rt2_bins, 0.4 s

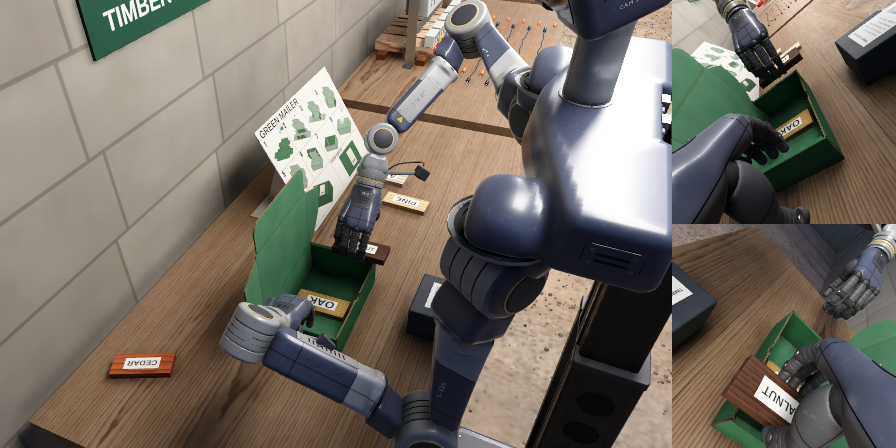R 379 -100 975, 8 1 -100, -11 99 0, 45, tips 14 14 124, 21 75 125, 4 74 126, -13 73 121, -28 70 109. L 385 178 976, 3 -17 -98, -15 97 -17, 63, tips 15 -8 124, 21 -85 125, 4 -86 125, -13 -86 122, -28 -88 110. Base. Camera 50 733 1767, 33 -70 -63, -91 -42 -1

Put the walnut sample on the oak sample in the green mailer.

0 164 195 114 127 127 120 173 128 128 128 128 128 128 128 128 128 128 128 128 128 128 128 128 128 128 128 128 128 88 128 128 128 128 128 128 128 128 128 128 128 128 128 128 128 128 128 128
